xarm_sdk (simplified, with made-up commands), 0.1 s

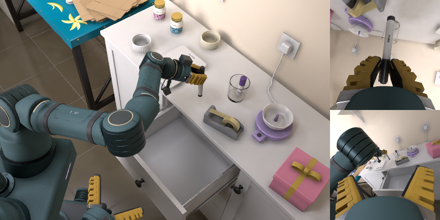R 405 -59 549, 41 91 -7, 85 -41 -32, 87. L 582 456 423, 82 31 -48, -42 90 -11, 17. Camera 538 -372 1310, -6 60 -80, 99 11 1
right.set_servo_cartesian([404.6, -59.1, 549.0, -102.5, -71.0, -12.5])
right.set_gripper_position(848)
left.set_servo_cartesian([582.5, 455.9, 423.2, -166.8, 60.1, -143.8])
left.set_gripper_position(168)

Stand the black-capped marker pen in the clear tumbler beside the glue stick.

right.set_servo_cartesian([404.8, -59.0, 549.0, -102.5, -71.0, -12.5])
left.set_servo_cartesian([611.6, 484.0, 442.9, -177.9, 62.1, -159.3])
left.set_gripper_position(108)
